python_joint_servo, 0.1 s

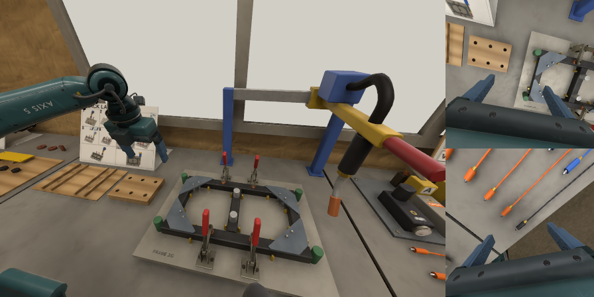R joints 103 126 -99 129 -95 96 -147, 192 -496 73, 1 0 -100, -50 -87 0, 110. L joints 113 67 -93 113 -82 96 -134, 426 303 207, 17 -1 -99, 0 -100 1, 100. Torso joints 376. Base. Camera 117 17 463, 83 16 -54, 19 -98 0
right.servo_j([1.801, 2.191, -1.721, 2.244, -1.654, 1.672, -2.563])
right.gripper.move(0.110)
left.servo_j([1.967, 1.167, -1.630, 1.969, -1.424, 1.671, -2.336])
left.gripper.move(0.100)
torso.move(0.376)
base.move(0.000, 0.000, 0.000)

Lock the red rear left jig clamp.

finish()
